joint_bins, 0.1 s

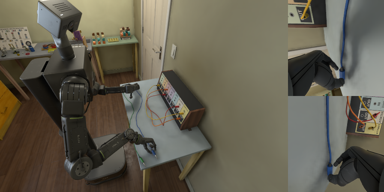R joints -17 41 -23 111 -33 -54 21, 405 -350 20, 28 -71 -64, 93 37 0, 14, tips 12 21 104, 12 58 105, 5 37 62, -8 34 55, -18 33 50. L joints -4 3 -12 96 -54 -71 13, 442 294 20, -11 76 -64, -99 -14 0, 14, tips 13 -21 104, 13 -58 106, 6 -36 62, -8 -34 55, -18 -33 50. Torso joints 812. Base. Camera 238 -688 851, 21 70 -68, 96 -28 1

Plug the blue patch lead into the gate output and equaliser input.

128 128 128 127 128 128 128 42 128 128 128 128 128 128 128 128 128 128 128 128 128 128 128 128 128 128 127 128 128 129 44 128 128 128 128 128 128 128 128 128 128 128 128 128 128 128 128 128 128 128
